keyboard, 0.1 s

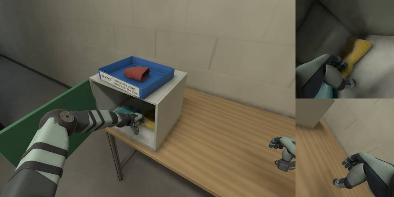R 450 445 286, 8 97 23, 29 -25 92, 45, tips 12 10 105, 18 68 105, 3 68 105, -11 69 102. L -46 621 592, 13 97 21, -52 25 -82, 41, tips 13 -13 104, 18 -67 105, 3 -67 105, -10 -67 102. Base. Head 17 36. Camera 673, 0 58 81, 100 0 0

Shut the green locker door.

L> r9 s1
